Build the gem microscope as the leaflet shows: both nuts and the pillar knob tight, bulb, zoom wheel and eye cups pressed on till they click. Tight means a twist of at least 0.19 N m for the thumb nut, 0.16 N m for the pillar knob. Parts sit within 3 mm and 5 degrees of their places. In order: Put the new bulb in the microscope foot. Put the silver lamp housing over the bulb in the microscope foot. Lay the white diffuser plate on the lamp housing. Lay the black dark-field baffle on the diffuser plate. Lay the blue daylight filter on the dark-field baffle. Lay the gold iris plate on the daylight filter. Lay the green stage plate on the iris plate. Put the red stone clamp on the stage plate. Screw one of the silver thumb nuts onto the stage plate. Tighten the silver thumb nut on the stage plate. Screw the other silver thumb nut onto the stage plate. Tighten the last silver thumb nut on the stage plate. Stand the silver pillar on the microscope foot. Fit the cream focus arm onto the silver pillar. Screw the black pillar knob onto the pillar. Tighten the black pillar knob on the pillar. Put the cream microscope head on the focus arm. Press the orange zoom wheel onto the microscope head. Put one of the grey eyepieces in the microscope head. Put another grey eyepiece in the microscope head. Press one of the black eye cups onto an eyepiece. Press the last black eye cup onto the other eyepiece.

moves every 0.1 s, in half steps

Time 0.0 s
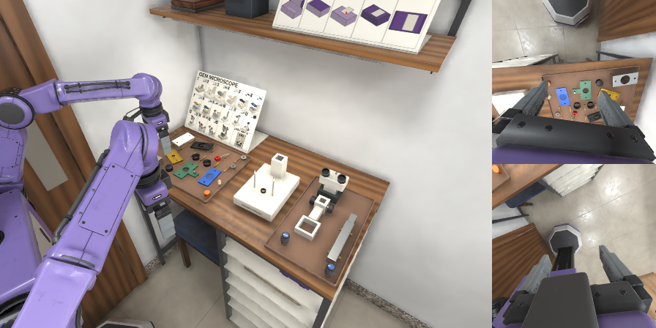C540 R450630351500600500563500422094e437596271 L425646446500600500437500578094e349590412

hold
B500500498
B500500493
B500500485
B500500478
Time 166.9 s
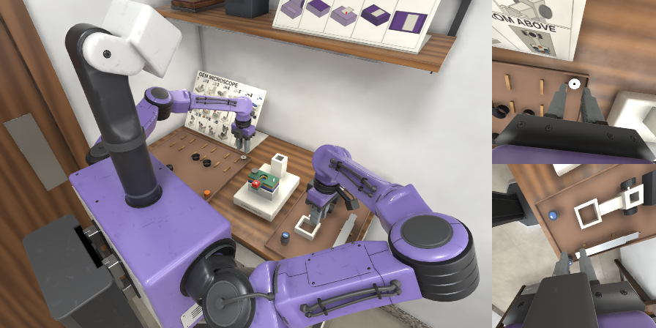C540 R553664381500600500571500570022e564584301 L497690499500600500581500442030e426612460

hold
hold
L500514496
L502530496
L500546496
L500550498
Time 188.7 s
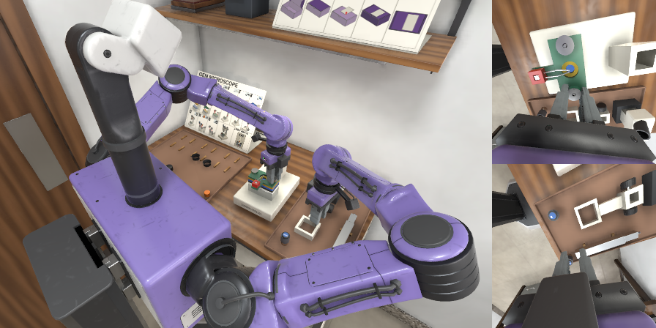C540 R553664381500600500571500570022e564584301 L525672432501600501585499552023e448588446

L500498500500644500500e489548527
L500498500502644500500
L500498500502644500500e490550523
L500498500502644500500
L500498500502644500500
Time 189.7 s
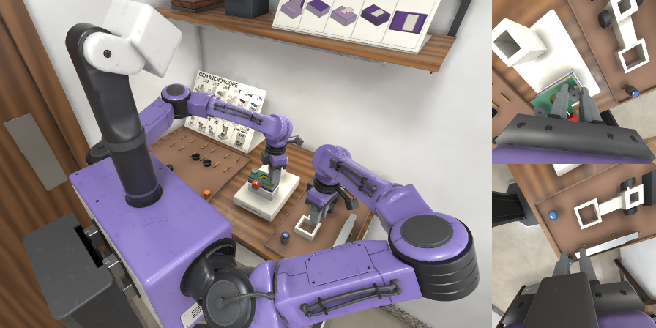C540 R553664381500600500571500570022e564584301 L525672432501600501514501401023e444606454

L500498498502638500500e499540506
L500498500500602500500
hold
L500498500500524500500
hold
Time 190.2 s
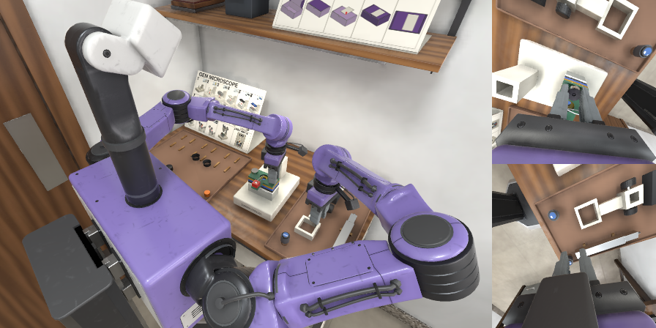C540 R553664381500600500571500570022e564584301 L525672432501600501462501408023e444612454

hold
hold
L500498500500456500515
L500498500500412500512e502472496
L500500498500376500500
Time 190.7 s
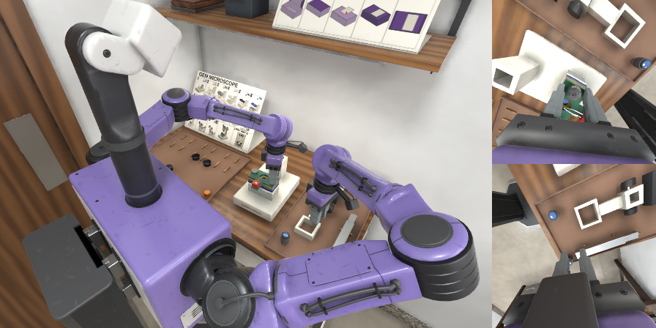C540 R553664381500600500571500570022e564584301 L525672432501600501486501401035e444610454

L498502498498362500500e501464494
L498500500498358498500
L498500500498356498500e503462492
L500500502500356500500
L500500500500356500500e506458485
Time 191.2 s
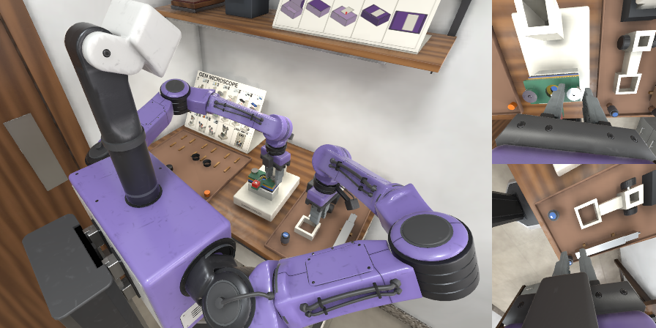C540 R553664381500600500571500570022e564584301 L525672432501600501567500426035e445602453

L500500500500356500500
L500498500498356498500e506458483
L500498500498356498500
L498500500498354498500e508458479
L498500500498356500500
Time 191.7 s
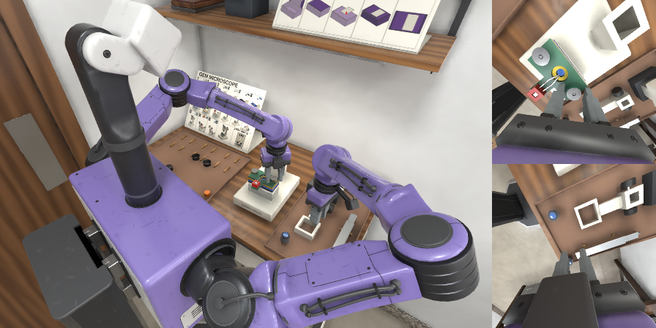C540 R553664381500600500571500570022e564584301 L525672431501600501597499525035e446593449

L498500500498356500500e511458475
L500498500498356500500
L500500500500356500500e513456468
L500500500500356500500
L500500500500356500500
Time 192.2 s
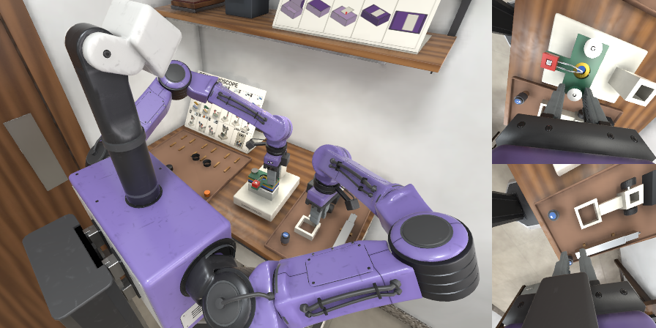C540 R553664381500600500571500570022e564584301 L525672431501600501533499594035e449584443

L500498502498354498500e514456460
L500498502498354498500
L500498500498356498500e515462456
L500500500500356500500
L500500500500356500500
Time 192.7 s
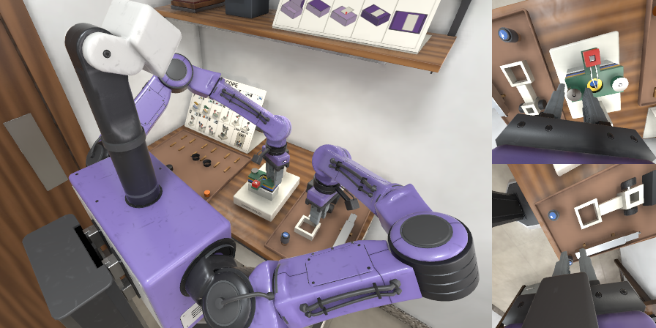C540 R553664381500600500571500570022e564584301 L525673431501600500439500579035e452576434

L500500502500356500500e520466445
L500498502500356498500
L500500502498356498500
L500500500498356498500
L500500500498356498500e520480442
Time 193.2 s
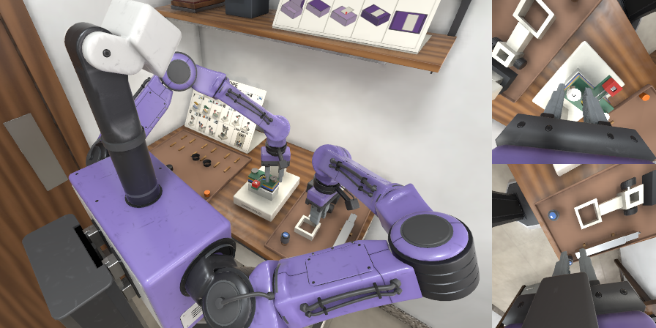C540 R553664381500600500571500570022e564584301 L525673431501600500400501492035e456569423

L500498500500356500500
L500498500500370500500
L500498500500444500500
L500500500500530500482e494504517
L500500502500598500500
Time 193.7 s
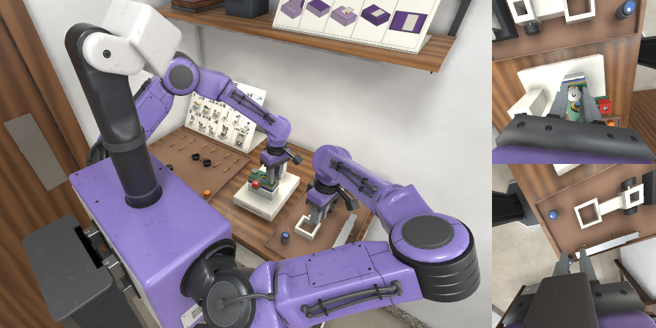C540 R553664380500600500571500570022e564584301 L525672431501600501418501443025e459567415

L498500502500630500500
L498500502500640500500
L498500502502644500500e477524565
L500500500502644500500
L500500500502644500500
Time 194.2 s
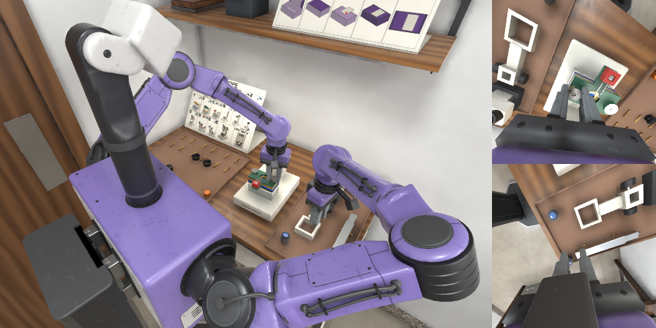C540 R553664381500600500571500570022e564584301 L525672432501600500409501541024e455571426

L500500500500644500500e478536561
L500500500500644502500
L500500500500644502500e480544556
L500500500500644502500
L500500500502644500500
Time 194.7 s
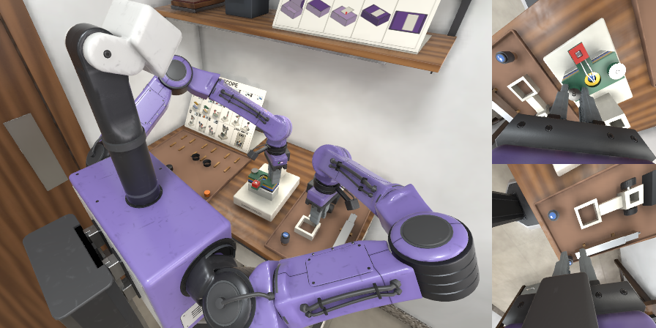C540 R553664381500600500571500570022e564584301 L525672432501600500474500597023e451578437

L500500500502644500500e485548546
L500500500502644500500
L500500500502644500500
L500500500500644500500e486548536
L500500500502644502500
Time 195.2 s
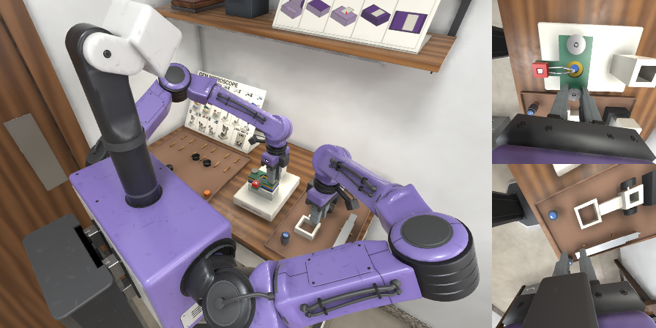C540 R553664381500600500571500570022e564584301 L525672432501600501566499575023e448587445

L500500500502644502500
L500500500502644500500e491546525
L500500500500644500500
L500500500500644500500e490550523
L500500500500644500500
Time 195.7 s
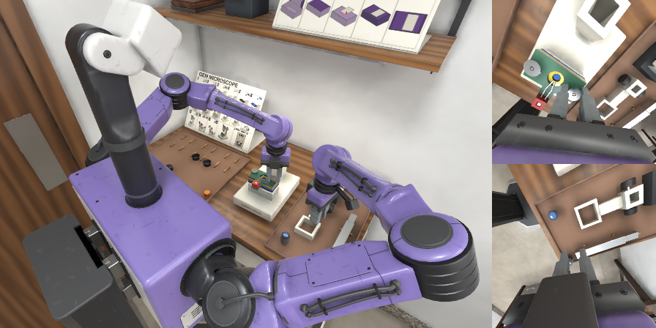C540 R553664381500600500571500570022e563584301 L525672432501600501597499476023e446596450

L500500500502644500500e492550519
L500500500502644500500
L500500500502644500500
L500500500502644502500e495542511
L500500500502644502500
